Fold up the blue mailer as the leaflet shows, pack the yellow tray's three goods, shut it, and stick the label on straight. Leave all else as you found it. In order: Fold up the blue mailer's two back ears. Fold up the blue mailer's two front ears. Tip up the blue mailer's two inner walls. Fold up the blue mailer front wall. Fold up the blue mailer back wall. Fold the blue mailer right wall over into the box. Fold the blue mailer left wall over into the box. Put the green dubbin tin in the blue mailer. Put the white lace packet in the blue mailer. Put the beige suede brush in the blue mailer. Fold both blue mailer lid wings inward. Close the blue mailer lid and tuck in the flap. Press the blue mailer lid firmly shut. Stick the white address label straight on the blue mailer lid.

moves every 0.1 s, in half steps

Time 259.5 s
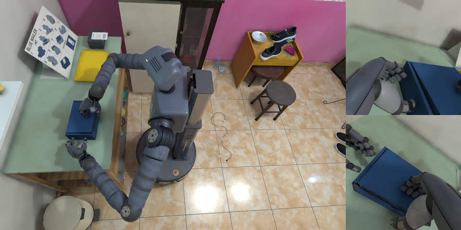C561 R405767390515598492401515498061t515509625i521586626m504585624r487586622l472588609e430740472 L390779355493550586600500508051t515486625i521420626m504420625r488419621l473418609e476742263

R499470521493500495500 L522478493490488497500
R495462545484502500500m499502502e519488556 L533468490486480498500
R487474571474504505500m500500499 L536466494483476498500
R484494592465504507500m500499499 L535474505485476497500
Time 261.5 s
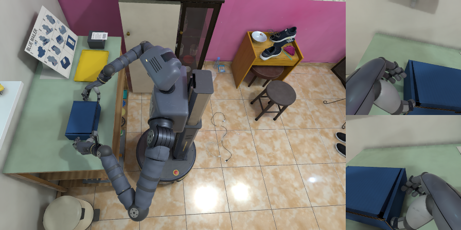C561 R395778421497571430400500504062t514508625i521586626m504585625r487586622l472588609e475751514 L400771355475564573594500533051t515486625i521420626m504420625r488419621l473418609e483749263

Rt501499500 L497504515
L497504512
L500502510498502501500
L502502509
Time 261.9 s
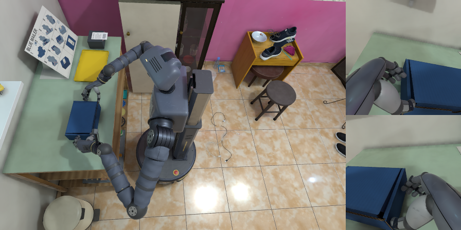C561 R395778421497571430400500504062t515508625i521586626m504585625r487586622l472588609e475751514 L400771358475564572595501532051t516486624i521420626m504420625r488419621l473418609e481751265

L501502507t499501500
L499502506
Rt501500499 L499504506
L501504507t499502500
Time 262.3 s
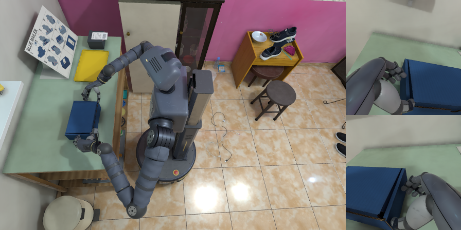C561 R395778421497571430400500504062t514508624i521586626m504585625r487586622l472588609e475751514 L400771358475564573595501532051t515485624i521420626m504420625r488419621l473418609e481752266

hold
R500502500 L499502506t499503500
Rt502499500
Rt502499501i501499500 Lt499503500
hold
Rt502499501i500499500 L500502503t499503500
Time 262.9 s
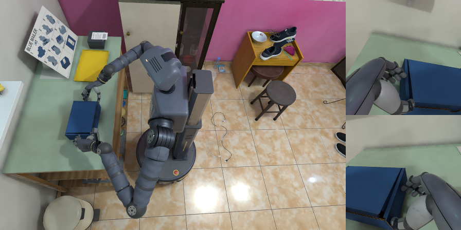C561 R395778421497571430400500504062t515508624i521586625m504585625r487586622l472588609e475751515 L400771359475564573595500532051t515486624i521420626m504420625r488419621l473418609e481752266

Lt499504500
L500500503
Rt502499500 L500498503
Lt500504501
L501496504
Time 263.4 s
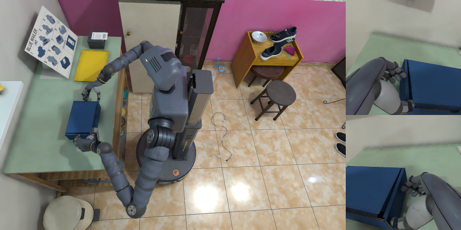C561 R395778421497571430400500504062t515508625i521585626m504585625r487586622l472588609e475751515 L399771359475564572595500532052t514487624i521420626m504420625r488419621l473418609e480752266

Rt502499500
L501496504t502503500
Lt503502500
Lt504502500
Rt503499500
Lt505501500
R500500497
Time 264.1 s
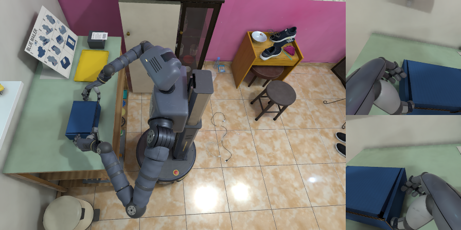C561 R395778421497571430400500504062t515508624i521585626m504585625r487586622l472588609e475751515 L400771359475565572595501532053t513488624i521420626m504420625r488419621l473418609e480752266

L501498502t505501500
L501496502t505501501
L500494503t505501501
Rt501500500 L498494501t501499500
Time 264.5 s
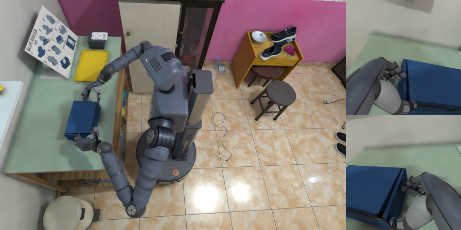C561 R395778421497571430400500504063t517507624i521585625m504585625r487586622l472588609e475751514 L400770359475564572595501532054t518489625i521420626m504420625r488419621l473418609e480752266

Rt499500500 Lt498498500
hold
L500500497t498499500
Rt499501500 Lt498499499
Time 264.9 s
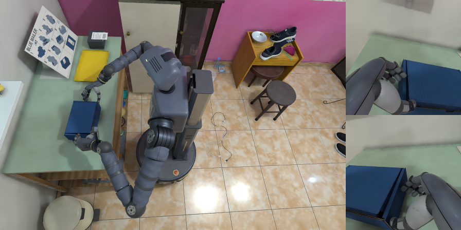C561 R395778421497571430400500504063t516507624i521585625m504585625r487586622l472588609e475751514 L400769359475564572595501532053t516487625i521420626m504420625r488419621l473418609e480752266

R501498502
R499490506498502497500 L498500488500500497500
R497482510496502495500 L497498480500504497500t499499500
R492472503492506493500 L488500484501514494500
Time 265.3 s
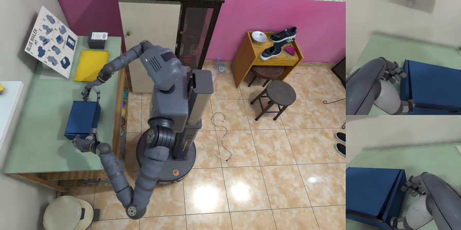C561 R395776422498570429400502505062t515508624i521585625m504585625r487586622l472588609e475750515 L399769357477565573595499531052t515487624i521420626m504420625r488419621l473418609e481750264

R491466495487508490500 L481504495501522489500t500500501
R493474488490506490500 L476504501501524489500t501500500e473468495
R494486487495504494500 L478504505503524490500
R499496486 L485504507502516493500
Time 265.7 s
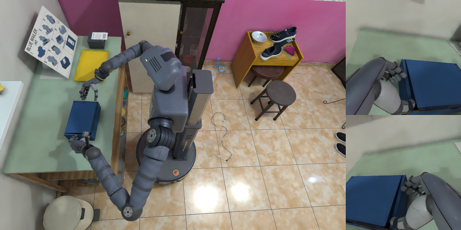C561 R393771420498565424401509510062t515508624i521585625m504585625r487586622l472588609e472750514 L395770357495565576599492514051t515486624i521420626m504420625r488419621l473418609e476743263

R500504487499502498500 L493506508
R501504492499502498500 L501506507499498496500
R502504496499504496500 L501502504499496493500
R501504494501506494500 L502502506499494493500
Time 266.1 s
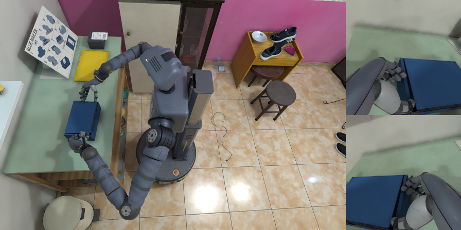C561 R394771418498564424401511511062t514508624i521585625m504585625r487586622l472588609e471752512 L395771358498565576598488513051t514486624i521420626m504420625r488419621l473418609e474744264

R501504494501506494500 L501502507501494494500t501501501
L502504506500496497500
Rt503500500 L502504506t503502501
R501504494 Lt504502501
Rt504500501
Rt505500501 Lt505503500
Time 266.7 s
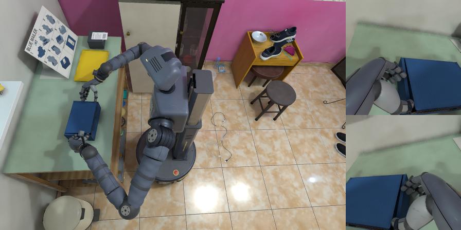C561 R393771418498565424402513514062t513508624i521585625m504585625r487586622l472588609e471752512 L395771358498565576598485515051t513486624i521420626m504420625r488419621l473418609e473744265

R501502494499502496500 L501502507499498496500
R502502493499502493500 L502502509501498492500t506503500
R502500493501502492500t506500500 L502500509501496489500
R501500494501502492500t506500500 L502500506500496490500t506502501
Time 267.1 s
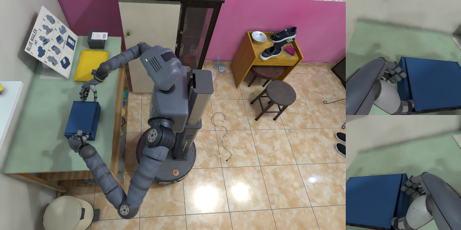C561 R394771418501565424403517514062t513509624i521586625m504585625r487586622l472588609e469752512 L395771358501565576597480516052t513486624i521420626m504420625r488419621l473418609e472744265

R501500494 L502500506
hold
Rt507499500 Lt507503500
Rt508499501 Li500500499
L502502506502500499500
